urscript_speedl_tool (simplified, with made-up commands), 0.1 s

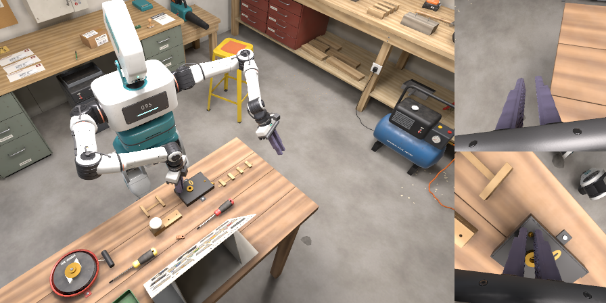R -213 1185 777, 0 100 0, 23 0 97, 13. L 255 1121 949, 50 82 -29, -50 0 -86, 18. Base. Camera 2103, 0 77 64, 100 0 0

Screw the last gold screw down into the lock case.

right: speedl(in_tool([0.000, 0.000, 0.000, 0.00, -0.01, -1.17]), a=5)
right: rq_move(255)
left: speedl(in_tool([0.000, 0.000, 0.000, 0.00, 0.00, 0.00]), a=5)
left: rq_move(219)
set_base([0.000, 0.000, 0.00])
